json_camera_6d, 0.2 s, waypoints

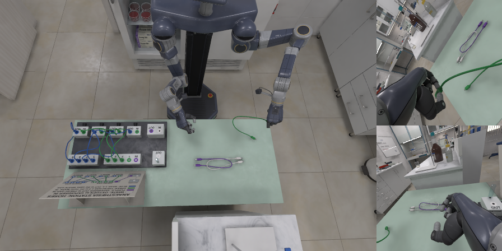R 40 4 1109, 74 33 59, -12 93 -36, 17, tips 17 24 106, 17 69 108, 7 43 74, -10 40 66, -21 39 60. L 453 -18 1113, 17 40 90, 24 -90 36, 3, tips 17 -34 106, 18 -58 109, 6 -45 63, -10 -43 56, -22 -42 51. Base. Camera 1963, 4 -36 -93
{"right": {"position": [0.040, 0.004, 1.109], "rotation": [0.661, -0.191, -0.726, -0.124, 0.926, -0.357], "gripper": 0.017, "thumb": [0.017, 0.024, 0.106], "index": [0.017, 0.069, 0.108], "middle": [0.007, 0.043, 0.074], "ring": [-0.010, 0.040, 0.066], "little": [-0.021, 0.039, 0.060]}, "left": {"position": [0.453, -0.018, 1.113], "rotation": [-0.956, -0.154, 0.251, 0.239, -0.903, 0.357], "gripper": 0.003, "thumb": [0.017, -0.034, 0.106], "index": [0.018, -0.058, 0.109], "middle": [0.006, -0.045, 0.063], "ring": [-0.010, -0.043, 0.056], "little": [-0.022, -0.042, 0.051]}, "base": [0.000, 0.000, 0.000]}

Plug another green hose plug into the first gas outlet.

{"right": {"position": [0.089, 0.010, 1.129], "rotation": [0.658, -0.213, -0.722, -0.098, 0.927, -0.362], "gripper": 0.017, "thumb": [0.017, 0.024, 0.106], "index": [0.017, 0.069, 0.107], "middle": [0.007, 0.043, 0.073], "ring": [-0.010, 0.040, 0.066], "little": [-0.022, 0.039, 0.060]}, "left": {"position": [0.461, -0.024, 1.064], "rotation": [-0.972, -0.214, 0.102, 0.236, -0.905, 0.353], "gripper": 0.000, "thumb": [0.018, -0.041, 0.102], "index": [0.020, -0.049, 0.103], "middle": [0.006, -0.045, 0.062], "ring": [-0.010, -0.043, 0.056], "little": [-0.021, -0.041, 0.051]}, "base": [0.000, 0.000, 0.000]}
